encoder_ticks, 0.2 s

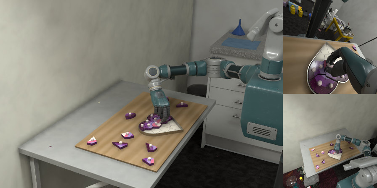R joints 78 37 -85 75 117 -95 -102, 491 -127 38, -1 -2 -100, -77 64 0, 9, tips 15 34 124, 24 57 125, 6 58 125, -10 42 56, -22 41 51. Torso joints 628. Base. Camera -103 1299 849, 41 -82 -41, -89 -45 2
2932,2472,1083,2901,3383,965,890,9,15,34,124,24,57,125,6,58,125,-10,42,56,-22,41,51,628,0,0,2048

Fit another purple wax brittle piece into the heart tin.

2933,2472,1084,2902,3384,963,892,19,15,28,124,24,65,125,6,65,125,-10,40,58,-22,40,53,628,0,0,2048
